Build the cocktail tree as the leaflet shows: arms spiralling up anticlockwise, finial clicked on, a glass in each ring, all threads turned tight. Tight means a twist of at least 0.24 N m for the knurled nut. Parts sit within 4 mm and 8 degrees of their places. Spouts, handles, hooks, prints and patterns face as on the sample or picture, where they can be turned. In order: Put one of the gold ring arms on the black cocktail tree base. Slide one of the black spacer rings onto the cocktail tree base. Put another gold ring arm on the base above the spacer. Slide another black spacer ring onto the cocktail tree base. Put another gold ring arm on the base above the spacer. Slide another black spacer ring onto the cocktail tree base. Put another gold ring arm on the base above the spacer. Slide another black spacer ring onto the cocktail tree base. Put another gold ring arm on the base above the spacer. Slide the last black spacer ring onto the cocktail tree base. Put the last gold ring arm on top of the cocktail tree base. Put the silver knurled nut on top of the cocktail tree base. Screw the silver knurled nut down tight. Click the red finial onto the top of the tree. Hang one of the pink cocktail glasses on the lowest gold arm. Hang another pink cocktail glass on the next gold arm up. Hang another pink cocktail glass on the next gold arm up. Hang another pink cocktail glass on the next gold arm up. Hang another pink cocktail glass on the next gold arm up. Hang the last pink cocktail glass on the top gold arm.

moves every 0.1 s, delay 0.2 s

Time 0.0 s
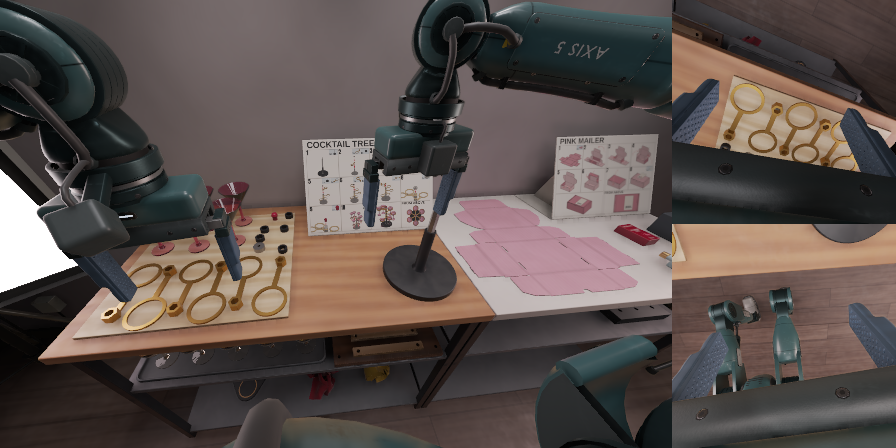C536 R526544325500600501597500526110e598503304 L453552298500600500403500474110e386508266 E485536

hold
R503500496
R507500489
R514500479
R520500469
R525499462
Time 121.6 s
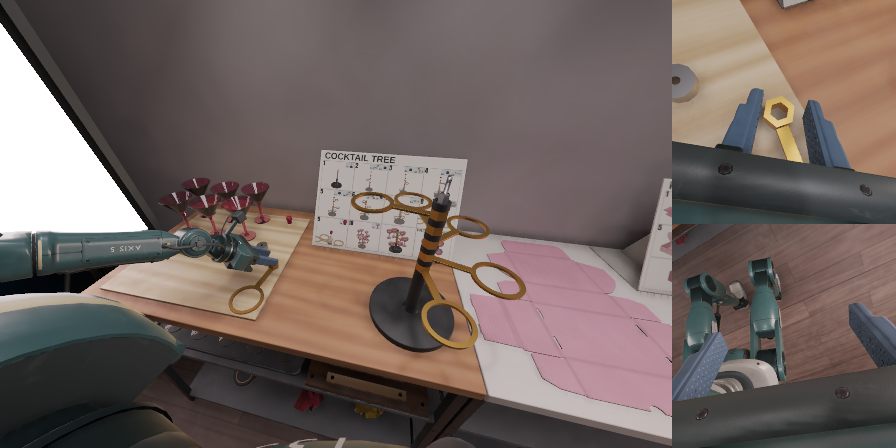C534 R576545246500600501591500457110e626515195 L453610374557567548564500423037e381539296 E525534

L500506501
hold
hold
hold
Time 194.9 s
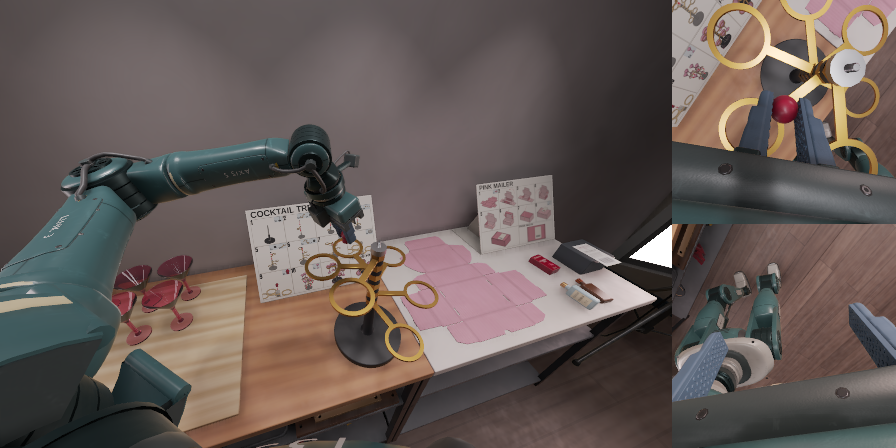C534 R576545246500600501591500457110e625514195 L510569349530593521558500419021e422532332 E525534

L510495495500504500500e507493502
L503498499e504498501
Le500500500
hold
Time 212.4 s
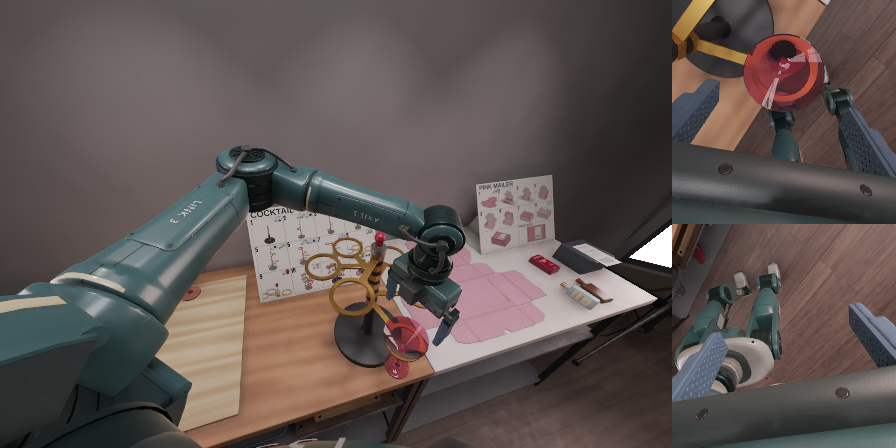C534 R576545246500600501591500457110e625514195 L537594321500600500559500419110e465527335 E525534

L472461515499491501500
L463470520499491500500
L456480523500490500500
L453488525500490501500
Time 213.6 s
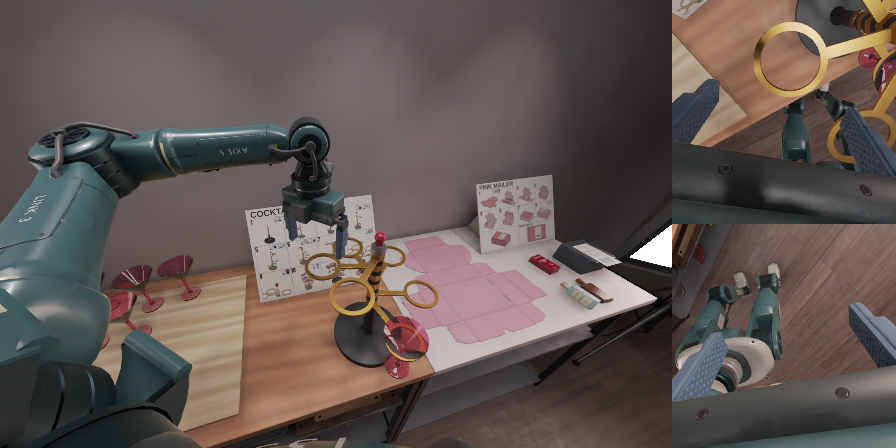C534 R576545246500600501591500457110e625514195 L483574347499600499589500454110e411524326 E525534

L447510510500488501500
L447510509500488501500
L447511507500488500500
L447512505500487500500
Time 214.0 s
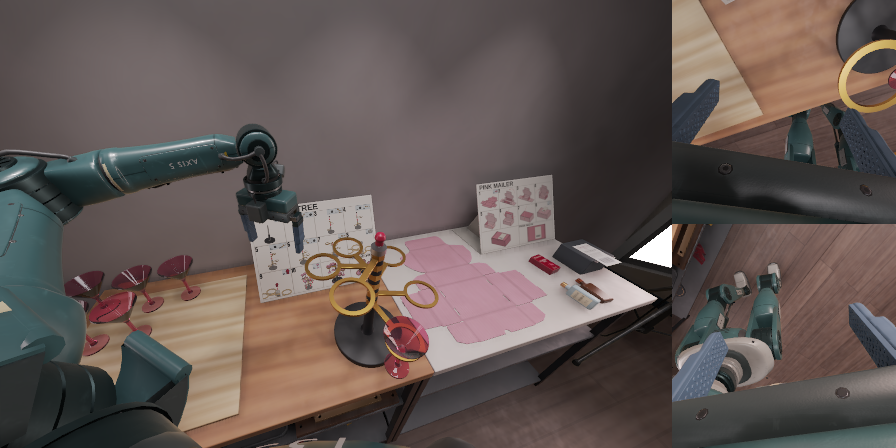C534 R576545246500600501591500457110e625514195 L459578352500600499596500471110e395530314 E525534

L447512503500487501500
L448513502500487501500
L448514501501487501500
L448514500501487500500
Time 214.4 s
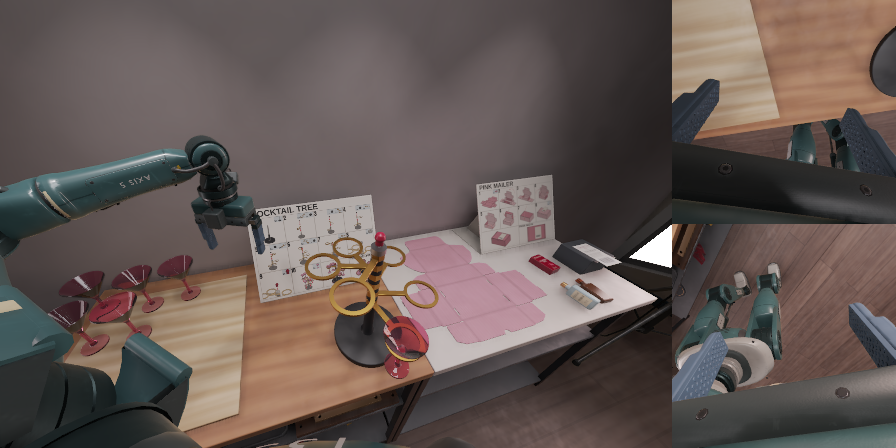C534 R576545246500600501591500457110e625514195 L436584353500600499600500490110e384536301 E525534

L448514498500486500500
L447515497500486501500e489511471
L448516496500486501500e491512473
L448516496500485500500
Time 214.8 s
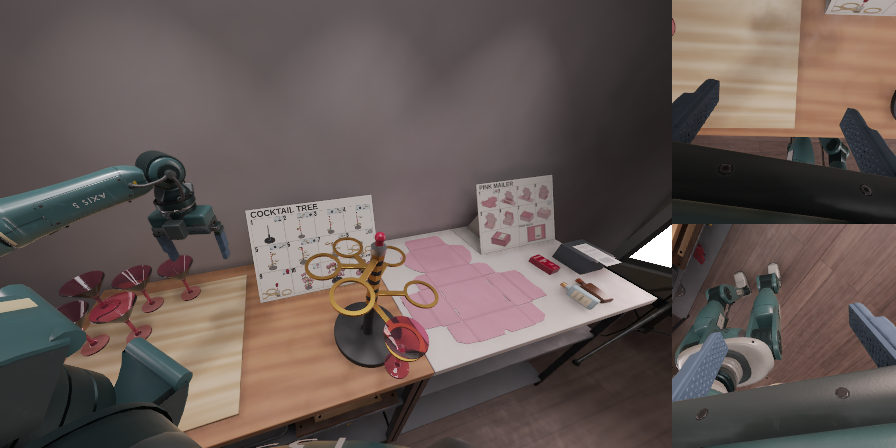C534 R576544246500600501591500457110e625514195 L412590352500600499599500511110e377541287 E525534

L449517496500485500500
L449518495500485501500
L450518495501485501500e497506485
L449519494501485500500e498507488
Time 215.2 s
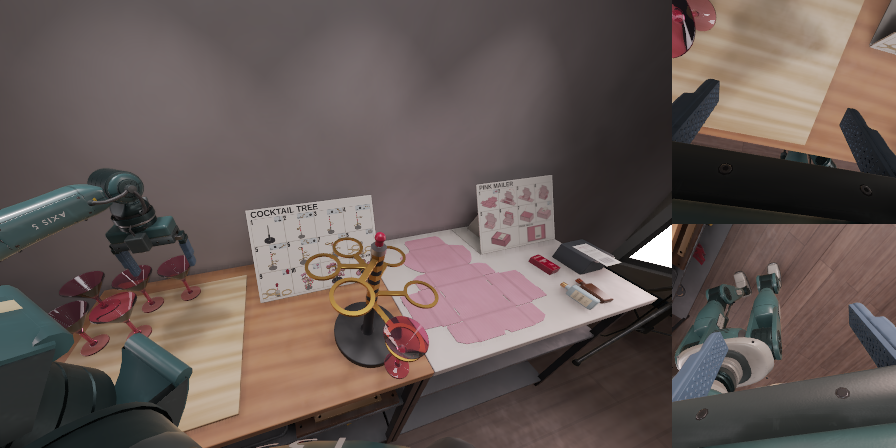C534 R576545246500600501591500457110e625514195 L390598350500600499594500534110e374544277 E525534

L450520493500485500500
L452521493500485501500
L454522492500485501500
L458522491501485500500
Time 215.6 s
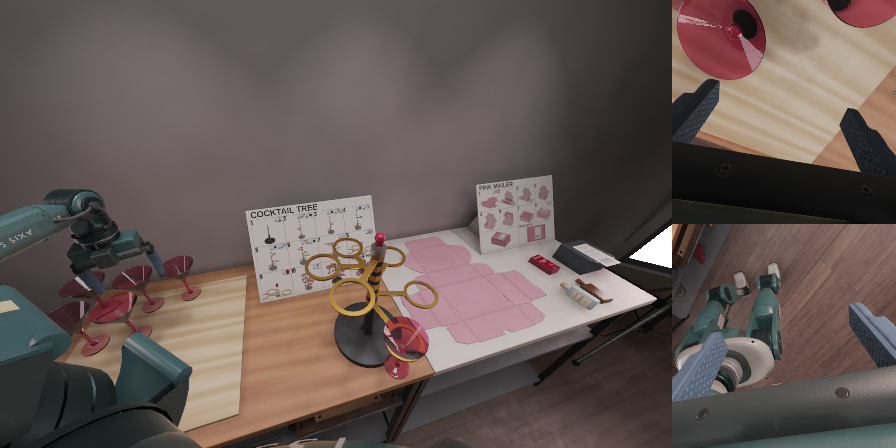C534 R576545246500600501591500457110e625514195 L367607347500600499584500555110e374546273 E525534

L468519492501488500500e500504500
L479514494500492501500e501505499
L491506497500496501500
L497501499
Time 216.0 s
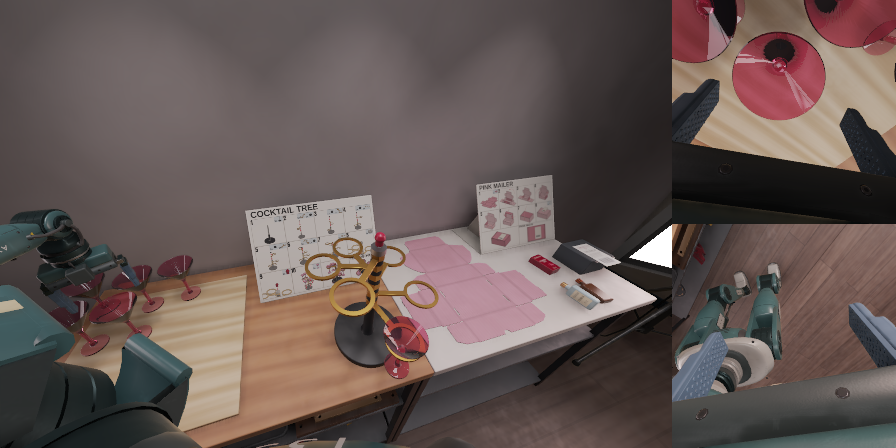C534 R576545246500600501591500457110e626514195 L353615344500600500572500569110e374547273 E525534

hold
hold
L501507501
L502515501
L502519500
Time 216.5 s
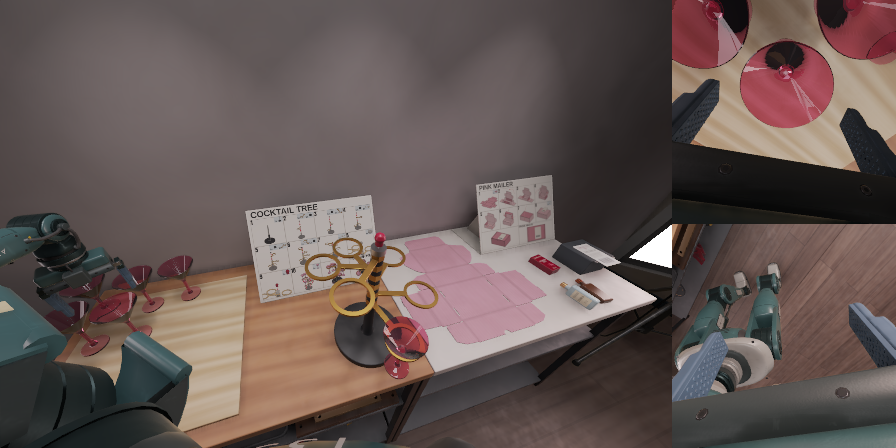C534 R576545246500600501591500457110e625514195 L352616344500600500571500570110e374547274 E525534

L502520500
L501519500
L501515501500500500497
L500508500
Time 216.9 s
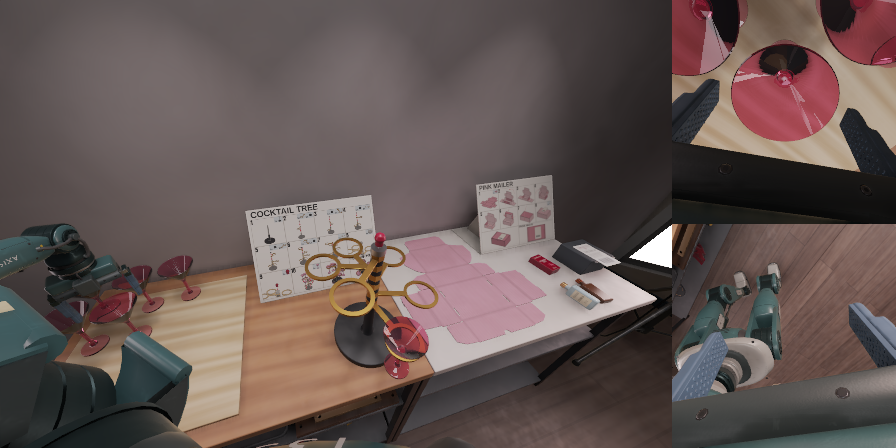C534 R576545246500600501591500457110e625514195 L353626344500600500571500570110e374547276 E525534

L500502500500500500497
hold
L500500500500500500497
hold
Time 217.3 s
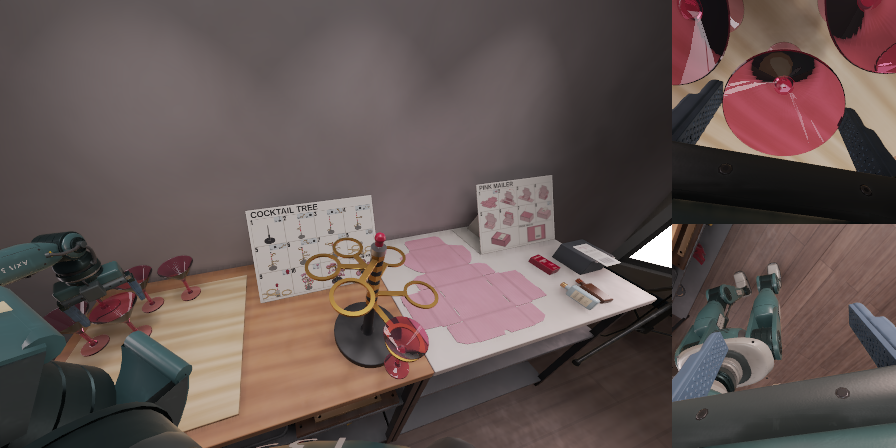C534 R576545246500600501591500457110e625514195 L353628344500600500571500570104e374547277 E525534

L500500500500500500497
hold
L500500500500500500497
hold
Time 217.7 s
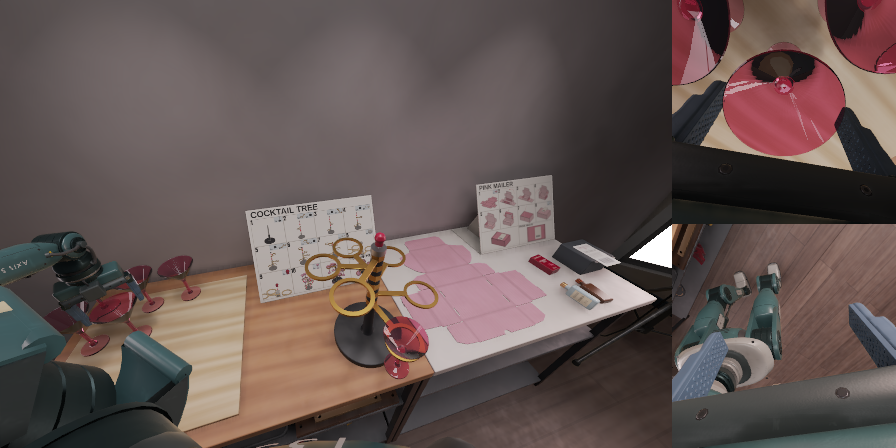C534 R576545246500600501591500457110e625514195 L353628344500600500571500570098e374547277 E525534

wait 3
L500491500
L501481500500501500500e499502490
L505472501
L511468504500502500500
L523469509500503500500
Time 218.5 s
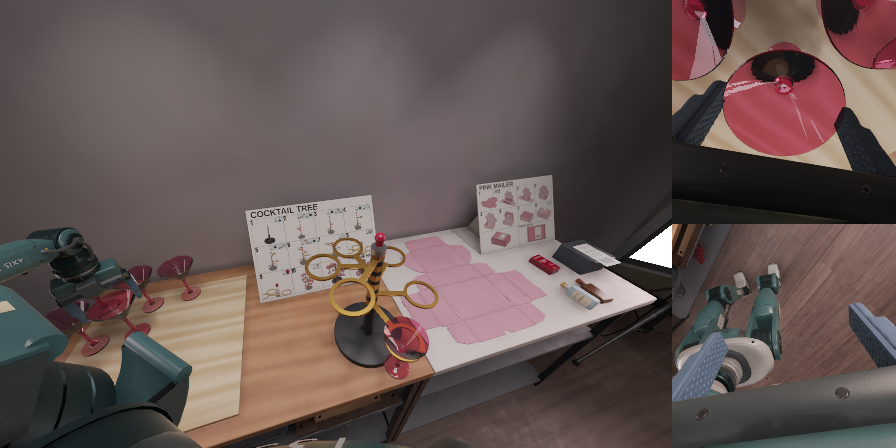C534 R576545246500600501591500457110e626514195 L353622344500600500572500570098e374547274 E525534

L536471515500503500500
L542474517500504500500
L544475518500504500500e502498511
L545476518500504499500e504500517
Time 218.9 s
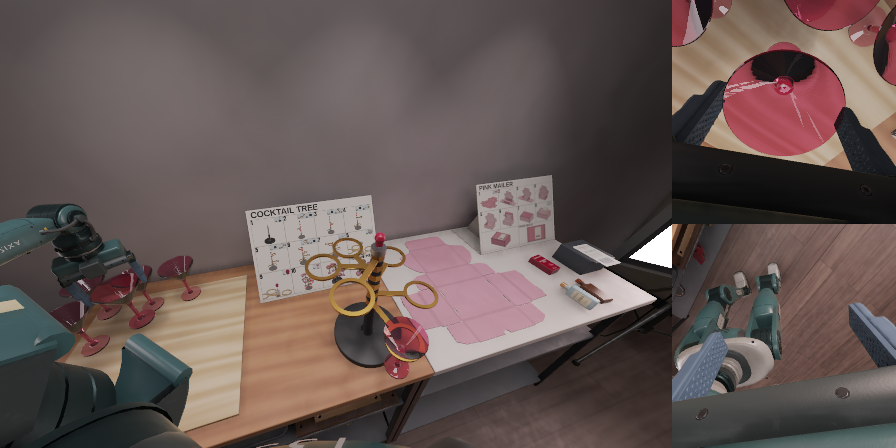C534 R576545246500600501591500457110e626514195 L365609349500600500575500566098e374545275 E525534

L545477518500504499500
L545478519500504500500
L545479518500504500500
L545478518500504499500
